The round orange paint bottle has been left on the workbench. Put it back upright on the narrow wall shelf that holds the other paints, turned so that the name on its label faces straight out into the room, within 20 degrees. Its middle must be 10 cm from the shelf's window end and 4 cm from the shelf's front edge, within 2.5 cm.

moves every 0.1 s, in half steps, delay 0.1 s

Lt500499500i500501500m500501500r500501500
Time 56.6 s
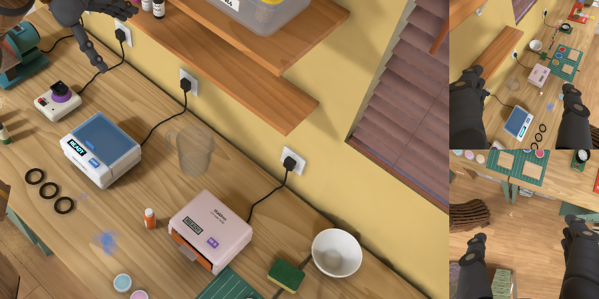C556 R471738226531591527590481461126t500425645i523574647m500574647r477574647e384716170 L452689450573568490475513404126t500576645i523426647m500426647r477426647e367723465

L502508499498496504500t500491500i500509500m500509500r500509500
L505524496495492511500t500488500i500512500m500512500r500512500
L512542493490486520500t500489500i500511500m500511500r500511500
L519560491484480526500t500492500i500511500m500511500r500511500
L521580487480474534500t500493500i500511500m500511500r500511500
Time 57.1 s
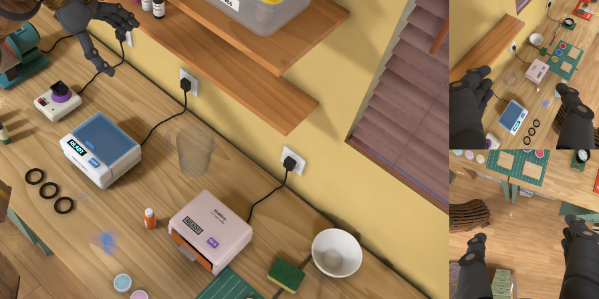C556 R471738226531591527590481461126t500425645i523574647m500574647r477574647e384715170 L454696449565575492482505402107t500564645i523439647m500439647r477439647e367722465

L525600484476468542500t500494500i500511500m500511500r500511500
L527614486474464546500t500494500i500504500m500504500r500504500
L524616485473464544500t500493499i500504500m500504500r500504500
L521614485473466542500t500492499
L518612487475466541500t500494500i500506500m500506500r500506500e522514503
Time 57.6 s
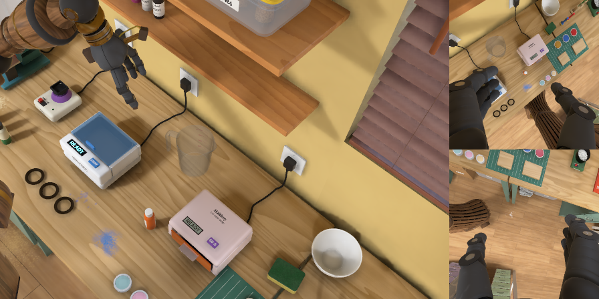C556 R471738226531591527590481461126t500425645i523574647m500574647r477574647e384715170 L460728444532594486519479404085t500553645i523451647m500451647r477451647e374725465

L515610487476466538500t500498500i500501500m500501500r500501500e518510501
L512608486477466537500t500496500i500503500m500503500r500503500e511510502
L509602486479468533500t500501500i500499500m500499500r500499500e510506500
L505582489483474525500t500499500e511506502
Re500500500 L502564493487480519500e518548501
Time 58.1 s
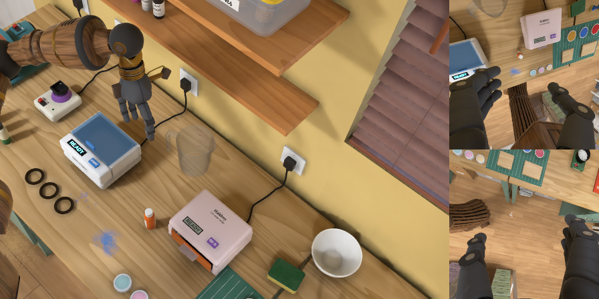C556 R471738226531591527590481461126t500425645i523574647m500574647r477574647e384716170 L463755441508596473552473419080t500551645i523453647m500453647r477453647e377727466

L501558494487482517500e530574500
L504566492486480518500e525568497
Re502504499 L503590490482474526500e515560497
L502612489475466531500e511570492
L501622487474462532500
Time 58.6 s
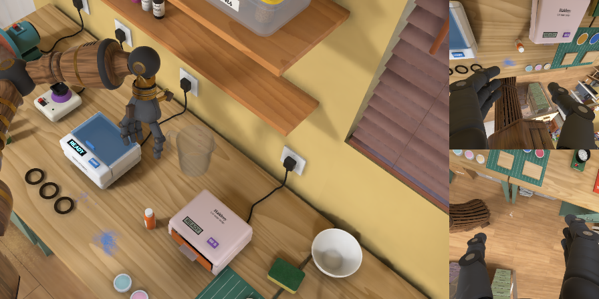C556 R471738226531591527590481461126t500425645i523574647m500574647r477574647e384715170 L463779438495590456576475440080t500550645i523453647m500453647r477453647e383747465

L497622490475462533500
L496622491475462531500
L499620491474462529500
L500608497477464527500
L504592499481470521500
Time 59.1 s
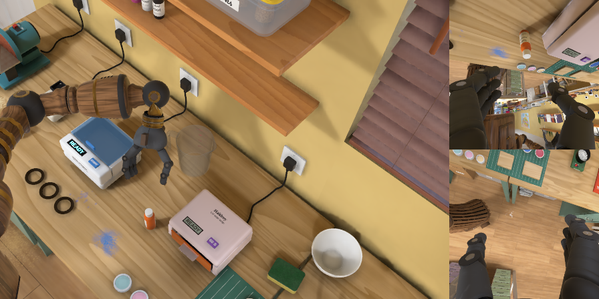C556 R471738226531591527590481461126t500425645i523574647m500574647r477574647e384715170 L463809435491575434596489473080t500550645i523453647m500453647r477453647e384767460

L504574502485476516500
L505558504488480514500
L504542505491486509500
L502528503495492504500
L501512502498496501500
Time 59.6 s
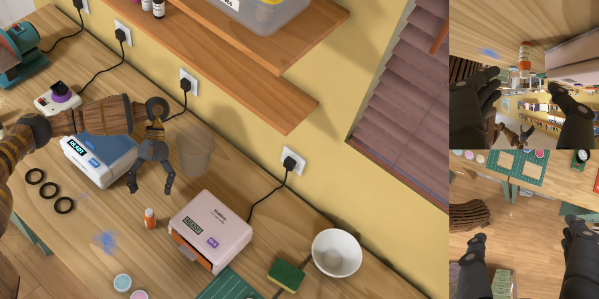C556 R471738226531591527590481461126t500425645i523574647m500574647r477574647e384715170 L464826435495564424600499493080t500550645i523453647m500453647r477453647e386781453

hold
hold
hold
hold
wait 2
L498508494t500495500i500504500m500504500r500504500
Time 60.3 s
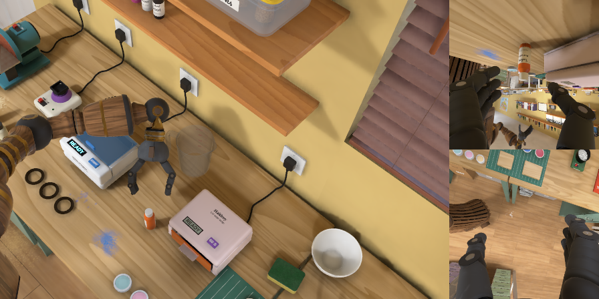C556 R471738226531591527590481461126t500425645i523574647m500574647r477574647e384715170 L464826436496564424600500494080t500550645i523453647m500453647r477453647e386782452

L495518486500498500500
L495532476i500505500m500505500r500505500
L495542469500498500500t500497500i500505500m500505500r500505500
L494548462i500505500m500505500r500505500
L494548462500498500500t500498500i500505500m500505500r500505500
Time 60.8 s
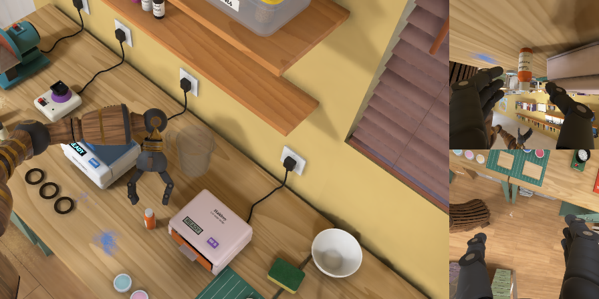C556 R471738226531591527590481461126t500425645i523574647m500574647r477574647e384715170 L463834430496564423600500495070t500546645i523458647m500458647r477458647e384786450

L495540466t500496500i500505500m500505500r500505500
L497532472i500505500m500505500r500505500
L497520480t500496500i500505500m500505500r500505500
L499512488t500495500i500505500m500505500r500505500
Lt500495500i500505500m500505500r500505500
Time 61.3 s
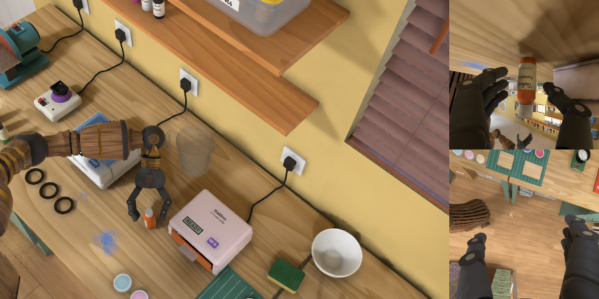C556 R471738226531591527590481461126t500425645i523574647m500574647r477574647e384715170 L462843422497564423600500496059t500541645i523465647m500465647r477465647e382792445

Lt500495500i500506500m500506500r500506500
L500500500t500495500i500506500m500506500r500506500
Lt500495500i500506500m500506500r500506500
Lt500495500i500506500m500506500r500506500
Lt500494500i500506500m500506500r500506500
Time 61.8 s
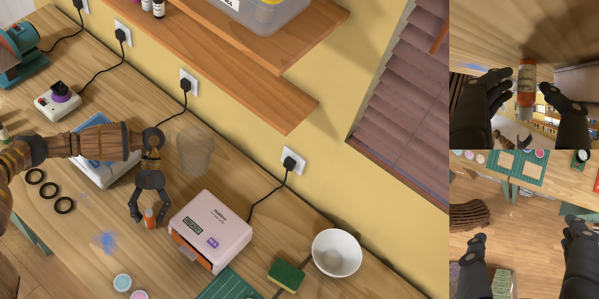C556 R471738226531591527590481461126t500425645i523574647m500574647r477574647e384715170 L462844422497564423600500496043t500535645i523474647m500474647r477474647e382793445

Lt500494500i500506500m500506500r500506500
Lt500494500i500506500m500506500r500506500
Lt500494500i500506500m500506500r500506500
Lt500494500i500506500m500506500r500506500
Lt500499500i500506500m500501500r500506500
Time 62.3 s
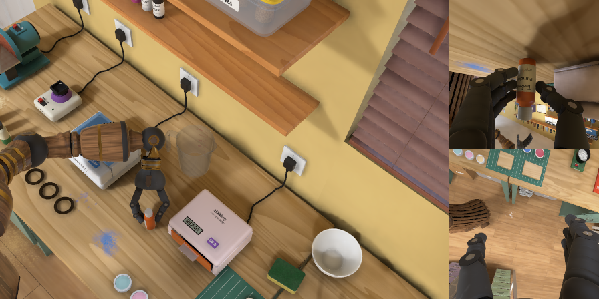C556 R471738226531591527590481461126t500425645i523574647m500574647r477574647e384715170 L462844422497564423600500496028t500527646i523482647m500482647r477482647e382793445

Li500506499m500501499r500506499
Li500506500r500506500
Lt500499499i500506500r500503500
Lt500494498i500501499m500503499r500501499
Lt500488497i500502498m500505499r500503498
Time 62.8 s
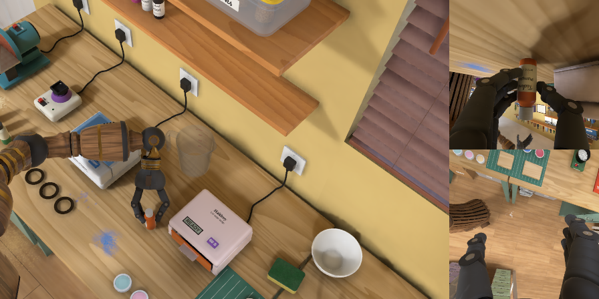C556 R471738226531591527590481461126t500425645i523574647m500574647r477574647e384715170 L462844422497564423600500496029t500529646i523489648m500482647r477488647e382793445

Lt500484495i500504497m500507498r500505497
Li500506497r500506497
L500496500m500508498
L500486500m500509497
L500472500r500506498
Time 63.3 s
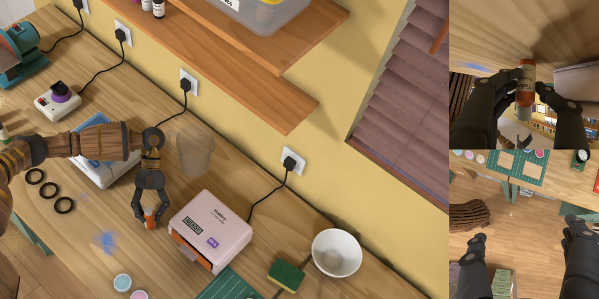C556 R471738226531591527590481461126t500425645i523574647m500574647r477574647e384715170 L462843422497564423600500496026t500525645i523489646m500482647r477488646e382793445

L500454503
L500438507500498500500
L506422515500492500500
L517412523500486500500
L529410523498480501500
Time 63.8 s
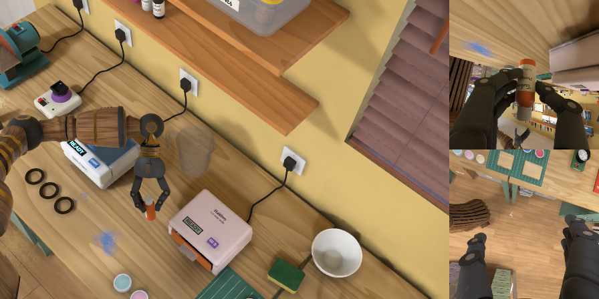C556 R471738226531591527590481461126t500425645i523574647m500574647r477574647e384715170 L464825425501565424600500502026t500525645i523489646m500482647r477488646e379779455

L541410519497478500500
L549412516499476498500
L553414515500472500500
L557414513498470501500
L555416511499470498500
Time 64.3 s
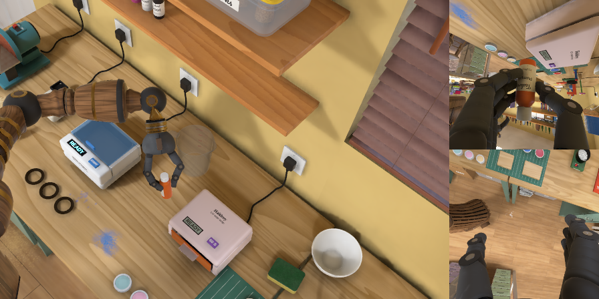C556 R471738226531591527590481461126t500425645i523574647m500574647r477574647e384715170 L477804429517565426597500523026t500525645i523489646m500482647r477488646e381767460

L555416511499470498500
L555416511500468500500
L557416510500466500500
L554416510499464498500
L551418509499464498500
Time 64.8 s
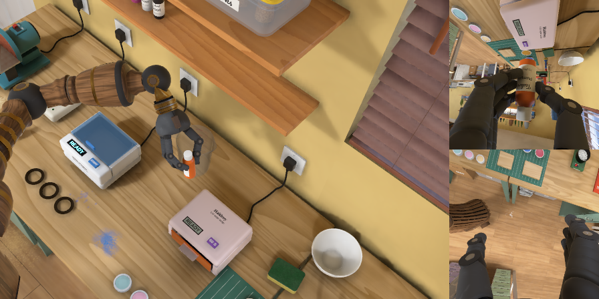C556 R471738226531591527590481461126t500425645i523574647m500574647r477574647e384715170 L493781432539565434586500551026t500525645i523489646m500482647r477488646e386761462

L548420512500464500500
L544422510500464500500i500504499m500510496
L541424509499464498500
L540428510499464498500
L535430511502464499500
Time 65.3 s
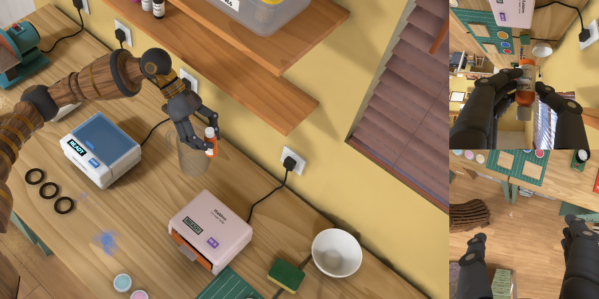C556 R471738226531591527590481461126t500425645i523574647m500574647r477574647e384715170 L505759436559564451564500577026t500525645i523489646m500482647r477488646e394761460

L533432511502464499500
L533436511500464500500
L531440512499464498500
L532444514499464498500
L531448515500464500500
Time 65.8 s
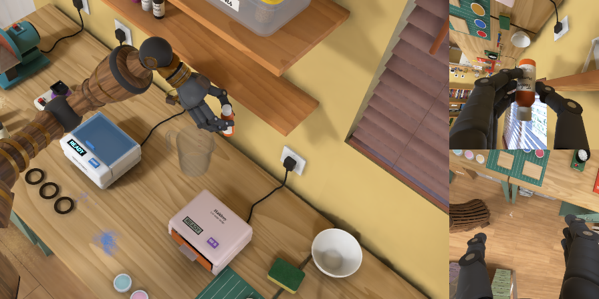C556 R471738226531591527590481461126t500425645i523574647m500574647r477574647e384715170 L516741440573564475532500595026t500525645i523489646m500482647r477489646e413764453

L532454516500464500500
L534460520502464499500
L538466524502464499500
L541476529500464500500
L542484531501466502500
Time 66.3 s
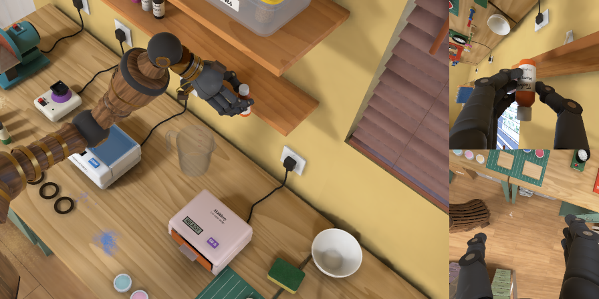C556 R471738226531591527590481461126t500425645i523574647m500574647r477574647e384715170 L525731446577564498502501600026t500525645i523489646m500482647r477489646e428764443

L544492533503468500500
L540498530502472499500
L532504526500478500500
L525506524500482500500t500487497m500511496
L519504519502488499500
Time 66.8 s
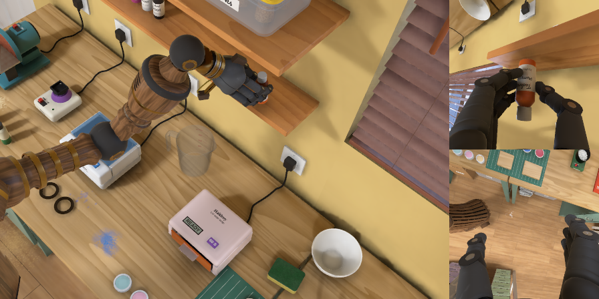C556 R471738226531591527590481461126t500425645i523574647m500574647r477574647e384715170 L535730454574564517477501597026t500525645i523489646m500482647r477489646e441761433

L513504511503492500500
hold
L500500500500498500500
hold
hold
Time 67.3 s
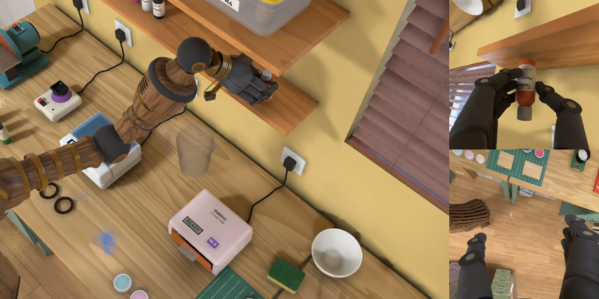C556 R471738226531591527590481461126t500425645i523574647m500574647r477574647e384715170 L538730456573564522471500596026t500525645i523489646m500482647r477489646e444760430

hold
L500500500
L500504500
L502508499
L502510499
L500510500
L500508500
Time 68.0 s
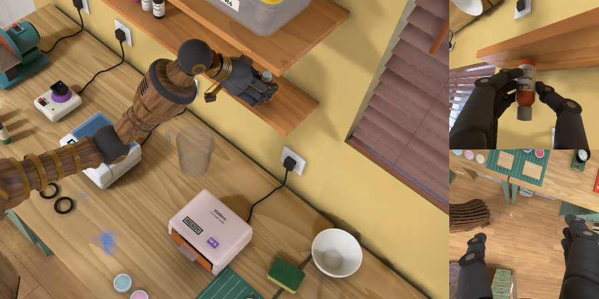C556 R471738226531591527590481461126t500425645i523574647m500574647r477574647e384715170 L538733456573564522471500596026t500525645i523489646m500482647r477489646e443762430

L500508500
L499508498
L497510500
L498512501
L501498502
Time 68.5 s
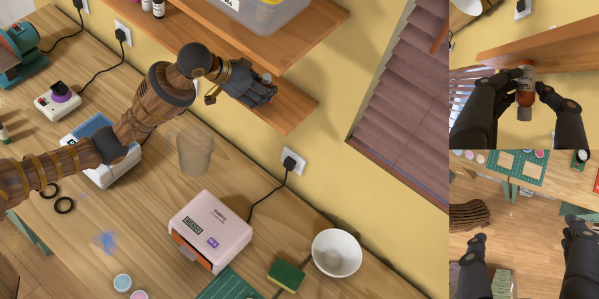C556 R471738226531591527590481461126t500425645i523574647m500574647r477574647e384715170 L538734456574564522471500596025t500525645i523489646m500482647r477489646e442763430

hold
hold
hold
hold
hold
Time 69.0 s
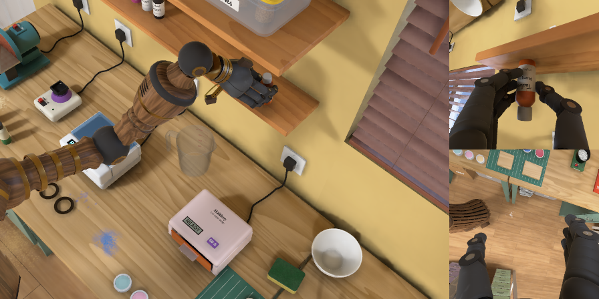C556 R471738226531591527590481461126t500425645i523574647m500574647r477574647e384715170 L538734457573564522471500596026t500525645i523489646m500482646r477489646e443762430

L500500500t500492497i500502499m500508497r500503499
L501500502t500498500i500501500m500502500r500501500
Lt500501500i500499500m500499500r500499500
L500500500t500502500i500497500m500497500r500497500
Lt500503500i500496500m500496500r500496500
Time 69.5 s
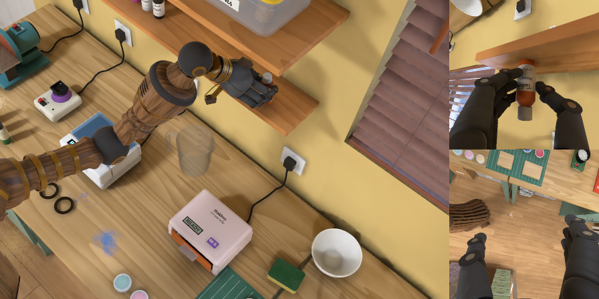C556 R471738226531591527590481461126t500425645i523574647m500574647r477574647e384715170 L538734457573564522471500596028t500527646i523489646m500482647r477488646e443762430

Lt500505500i500492500m500494500r500493500
L497500500t500513500i500480501m500487500r500481500
Lt500519500i500476501m500480500r500474500
L497498500t500518499i500475500m500480500r500476500
L497498500t500510499
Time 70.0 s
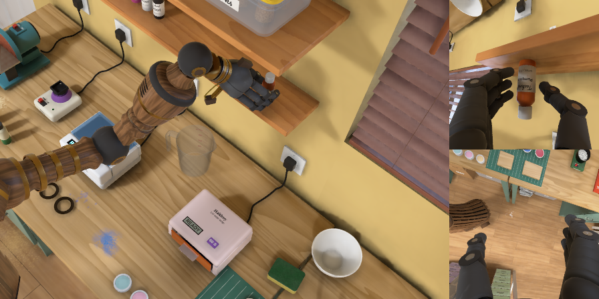C556 R471738226531591527590481461126t500425645i523574647m500574647r477574647e384715170 L538734456573564522471500596052t500538646i523471647m500468647r477470647e442763430

L494498499t500503499
L490500497r500497500
L482498496
L472496493
L459494488
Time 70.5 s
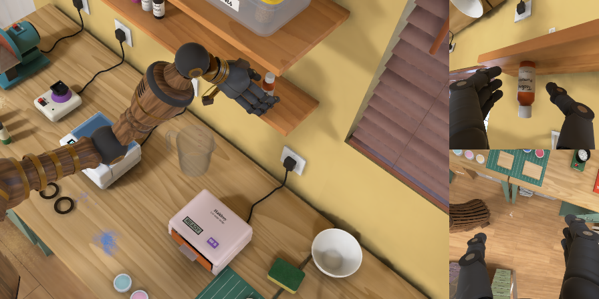C556 R471738226531591527590481461126t500425645i523574647m500574647r477574647e384715170 L536734456573564522471500596074t500547645i523455647m500455647r477455647e441764431

L448494483
L438492483
L434490481
L439490480
L445492483
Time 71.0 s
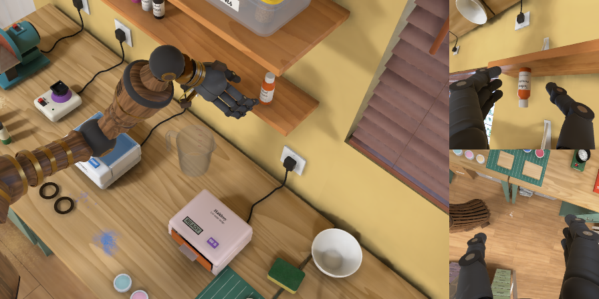C556 R471738226531591527590481461126t500425645i523574647m500574647r477574647e384715170 L521732451574564523471500596074t500547645i523455646m500455647r477455647e432767439

L456494487
L466494490
L474496492
L482496496
L492498499
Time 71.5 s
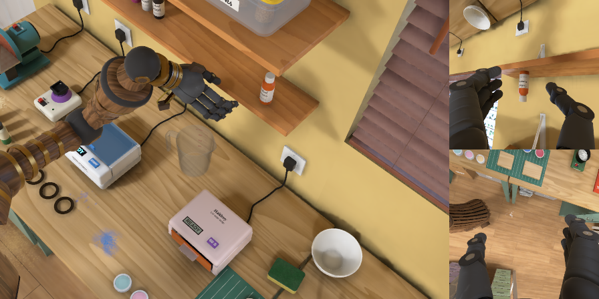C556 R471738226531591527590481461126t500425645i523574647m500574647r477574647e384715170 L510730448574564522471500596074t500547645i523455646m500455647r477455647e422765447

hold
hold
hold
hold
hold
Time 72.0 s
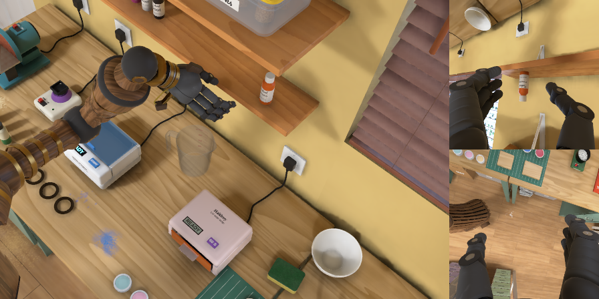C556 R471738226531591527590481461126t500425645i523574647m500574647r477574647e384715170 L509730448573564522471500596074t500547645i523455646m500455647r477455647e422765447

hold
hold
hold
hold
hold
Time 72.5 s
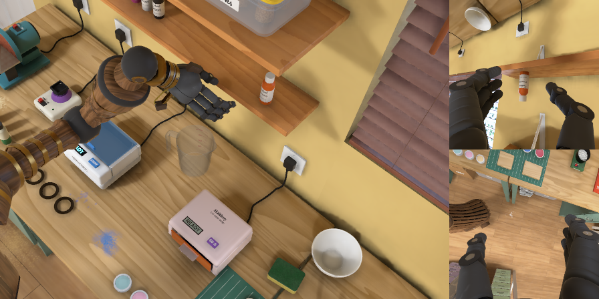C556 R471738226531591527590481461126t500425645i523574647m500574647r477574647e384715170 L509730448573564522471500596074t500547645i523455646m500455647r477455647e422765447

done
